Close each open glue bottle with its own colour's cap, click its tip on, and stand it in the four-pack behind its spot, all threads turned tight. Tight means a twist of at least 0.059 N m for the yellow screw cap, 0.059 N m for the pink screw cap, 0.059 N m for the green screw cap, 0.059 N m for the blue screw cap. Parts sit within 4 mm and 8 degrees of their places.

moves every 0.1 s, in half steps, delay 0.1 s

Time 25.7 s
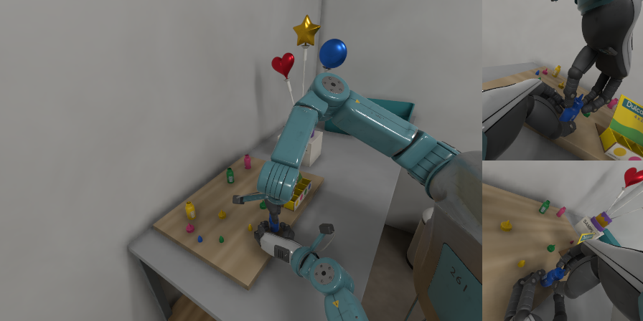C530 R516615371503600502515498599026t513527624i524570625m506566624e551545399 L516624369508532594600500492035t516477624i520428625m504428626e550614251

Rt501497501 Li501498500m500498500
hold
hold
R492486498t501500500m501500500
R478458496
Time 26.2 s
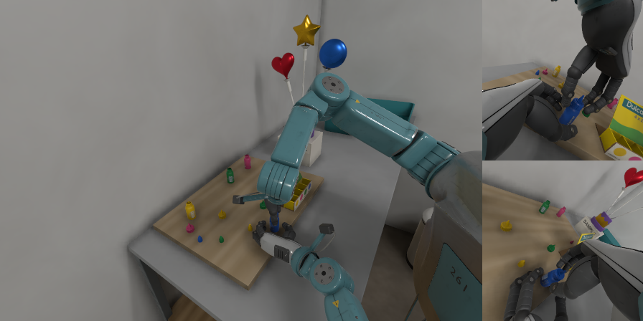C530 R516615371503600502515498599032t514523625i524570625m506570625e551545399 L516624369508532594600500492043t515482624i521424625m504424625e550614251

R448460494500492500500
R408494490500480500500
R383524488498464501500e464526450
R376534485499450503500
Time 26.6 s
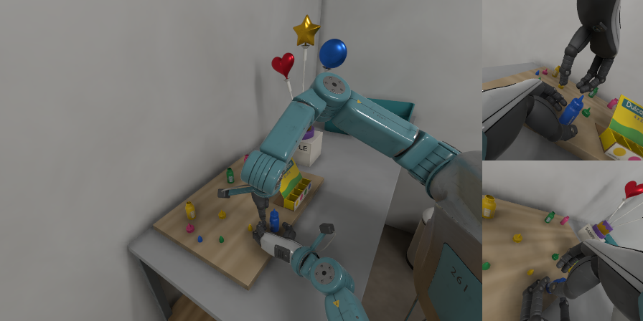C530 R505609369503600502509498600032t515523625i524570625m507570625e549545394 L516624369507532594600500492043t515482624i521424625m504424625e550614251

R377532487499440506500
R376532488498438504500
R383530488498442504500
R397528488498454504500e479538466
